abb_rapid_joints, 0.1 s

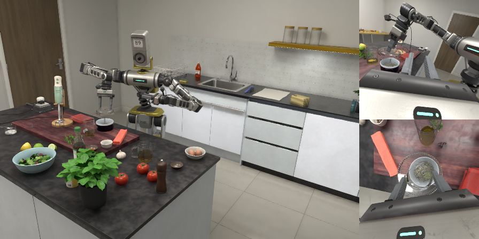R joints 113 30 -104 97 -87 75 64, 513 -97 191, 33 5 -94, 4 -100 -4, 66. L joints 17 56 -13 117 -32 59 -69, 362 134 257, 0 -99 10, -100 0 1, 28. Torso joints 473. Base. Camera 2198 851 831, -91 -22 -36, -25 97 3
T_ROB_R: MoveAbsJ [112.8,30.4,-103.9,96.7,-87.3,74.9,63.8], vmax, fine, tool0;
T_ROB_R: g_MoveTo 66.2;
T_ROB_L: MoveAbsJ [17.3,56.1,-12.6,117.1,-32.3,58.7,-69.3], vmax, fine, tool0;
T_ROB_L: g_MoveTo 28.0;
Set_torso [472.9];
Set_base [0.0,0.0,0.0];

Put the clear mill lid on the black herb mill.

T_ROB_R: MoveAbsJ [111.1,29.3,-105.4,94.9,-87.7,75.7,64.6], vmax, fine, tool0;
T_ROB_R: g_MoveTo 56.3;
T_ROB_L: MoveAbsJ [17.4,56.2,-12.7,117.1,-32.3,58.6,-69.2], vmax, fine, tool0;
